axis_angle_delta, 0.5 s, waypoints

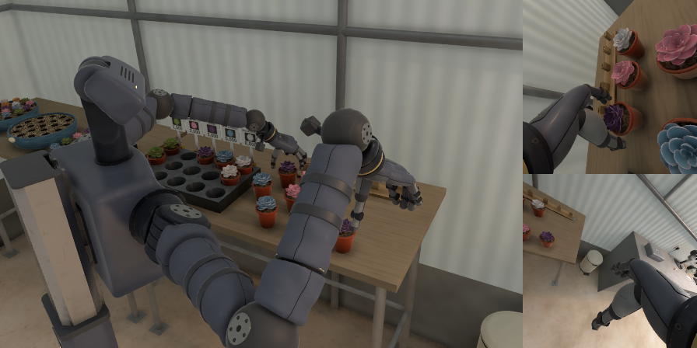R 364 -450 389, 0 0 -100, 100 0 0, 96, tips 15 -12 123, 21 106 124, 4 106 125, -13 107 122, -28 104 102. L 703 235 87, 17 22 -96, -78 62 0, 83, tips 15 3 124, 24 -95 125, 7 -96 125, -10 -40 66, -21 -39 60. Base. Camera -200 -906 875, 50 72 -49, 80 -59 -6

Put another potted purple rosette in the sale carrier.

right position: 0.0 0.0 0.0; thumb: 0.0 0.0 0.0
left position: 0.0 0.0 -2.2; rotation: 0.66 -0.35 0.66 0.5; gripper: 6.5; thumb: 0.0 -0.9 0.0; index: 0.0 1.0 0.0; middle: 0.0 1.0 0.0; ring: 0.0 0.0 0.1; little: 0.0 0.0 0.0
base: 0.0 0.0 0.0
